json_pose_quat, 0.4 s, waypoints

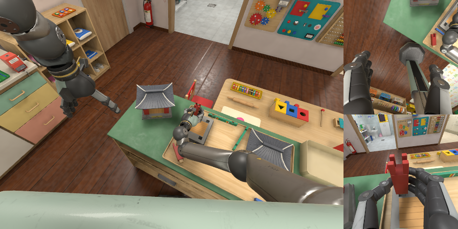R 657 -122 103, 85 -41 -33, -44 -90 -2, 26, tips 0 -23 144, 23 21 146, 0 21 146, -23 22 146. L 404 270 443, 0 0 -100, 0 -100 0, 126, tips 0 76 145, 23 -74 147, 0 -74 147, -23 -74 147. Base. Head 2 55. Camera 126 4 832, 56 2 -83, 4 -100 0
{"right": {"position": [0.657, -0.122, 0.103], "rotation": [0.123, 0.792, -0.192, 0.567], "gripper": 0.026, "thumb": [0.000, -0.023, 0.144], "index": [0.023, 0.021, 0.146], "middle": [0.000, 0.021, 0.146], "ring": [-0.023, 0.022, 0.146]}, "left": {"position": [0.404, 0.270, 0.443], "rotation": [0.001, 1.000, 0.000, 0.000], "gripper": 0.126, "thumb": [0.000, 0.076, 0.145], "index": [0.023, -0.074, 0.147], "middle": [0.000, -0.074, 0.147], "ring": [-0.023, -0.074, 0.147]}, "base": [0.000, 0.000, 0.000], "head": [0.038, 0.968]}

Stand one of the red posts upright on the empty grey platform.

{"right": {"position": [0.658, -0.120, 0.095], "rotation": [0.122, 0.795, -0.187, 0.564], "gripper": 0.011, "thumb": [0.000, -0.001, 0.136], "index": [0.023, 0.010, 0.142], "middle": [0.000, 0.010, 0.142], "ring": [-0.023, 0.010, 0.142]}, "left": {"rotation": [0.000, 1.000, 0.000, 0.000]}}
